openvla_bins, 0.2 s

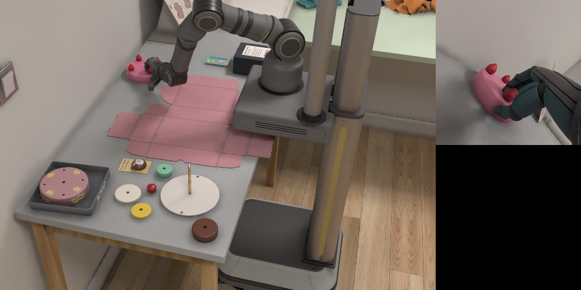R -248 -261 2067, -30 32 90, -40 -90 19, 27, tips 13 20 104, 18 59 105, 4 60 105. Base. Camera 1120, 1 -78 -62

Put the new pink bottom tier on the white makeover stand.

128 128 128 128 128 128 33 128 131 128 128 125 128 128 125 128 128 128 128
